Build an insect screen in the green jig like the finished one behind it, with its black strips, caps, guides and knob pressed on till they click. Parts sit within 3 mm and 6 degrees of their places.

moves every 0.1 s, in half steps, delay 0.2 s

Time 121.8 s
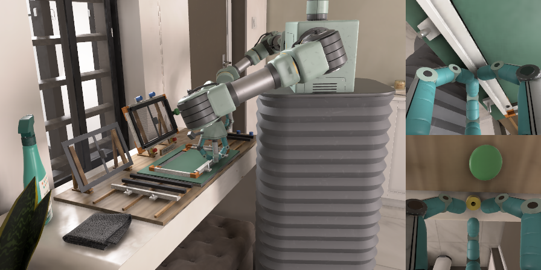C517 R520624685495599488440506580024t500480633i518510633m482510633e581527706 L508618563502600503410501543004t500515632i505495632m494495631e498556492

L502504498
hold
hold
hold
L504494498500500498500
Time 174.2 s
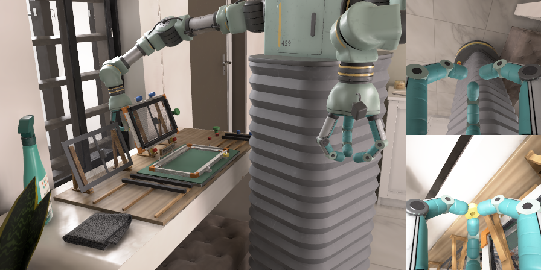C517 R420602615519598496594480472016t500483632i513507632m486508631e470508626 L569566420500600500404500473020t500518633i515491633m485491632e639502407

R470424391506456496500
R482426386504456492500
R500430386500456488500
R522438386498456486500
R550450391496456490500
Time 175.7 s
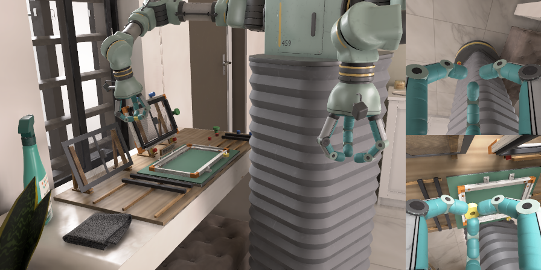C517 R449579557514597518580478556016t500483632i513507632m486507631e461491607 L569566420500600500404500473020t500518633i515491633m485491632e639501407

R631544471500460498500
R629548473502460498500
R626554475502460496500
R622564479502460496500
R616572482502460496500i493493495
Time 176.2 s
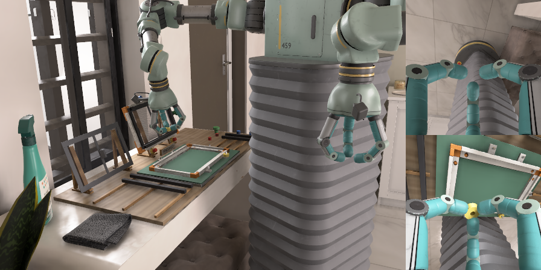C517 R475588550509597522561477576016t500483632i513507632m486507631e458496595 L570566420500600500404500473020t500518633i515491633m485491632e639502407

R604576484502462498500
R590578484502468498500
R570574489502476500500
R552566493502484498500
R534554497
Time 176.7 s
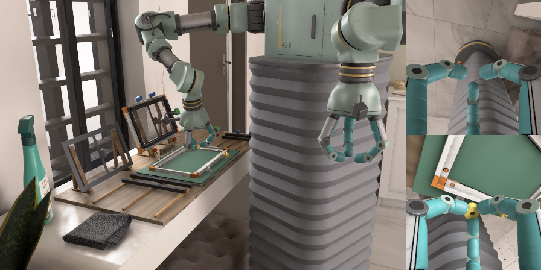C517 R497604546505596526538474589016t500483632i514506632m486507631e458510576 L570566420500600500404500473020t500518633i515491633m485491632e639502407

R522542500
R512526500
hold
R502502502
hold
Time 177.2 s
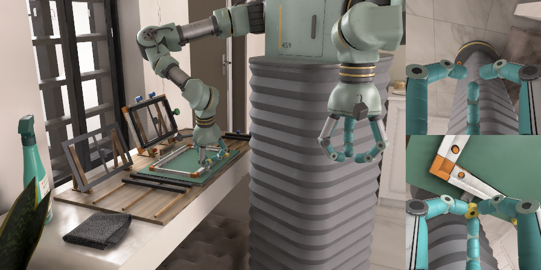C517 R503614545504596528533473590016t500483632i514506632m486507631e460518571 L570566420500600500404500473020t500518633i515491633m485491632e639502407

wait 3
R498498504
hold
R498498504
hold
hold
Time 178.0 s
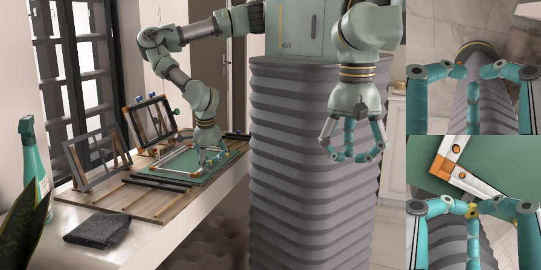C517 R503614545504596527533473590016t500483632i514506632m486507631e460518571 L570566420500600500404500473020t500518633i515491633m485491632e639502407

hold
R500500504502500502500
R500504504504500504500
R500506504
R500506504504500502500
R500506502502500502500
R500504502
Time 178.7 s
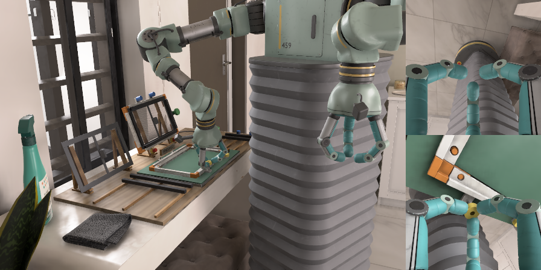C517 R502615546502596529534472590016t500483632i514506632m486507631e460518570 L570566420500600500404500473020t500518633i515491633m485491632e639502407

R500506502
R500508502
R500510502
R500512502
R500512504
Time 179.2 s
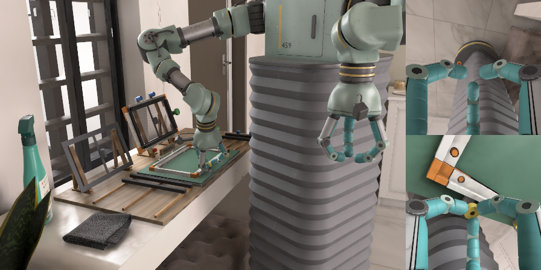C517 R502616546502595530534471590016t500483632i514506632m486507631e461520569 L570566420500600500404500473020t500518633i515491633m485491632e639502407

R502514504
R502510504t500507495i493494494m507494494
R502506502
R500498502
hold
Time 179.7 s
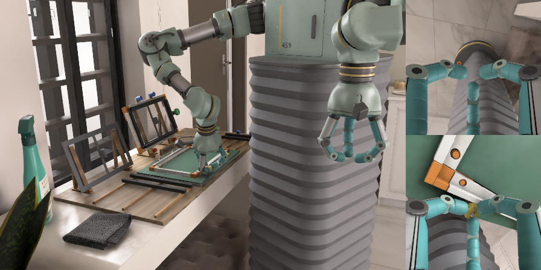C517 R502619546502595530534471590016t500483632i513506631m486507631e461521569 L570566420500600500404500473020t500518633i515491633m485491632e639502407

Rt500507496i494495497
hold
hold
hold
Rt500506496i495497497m507495495
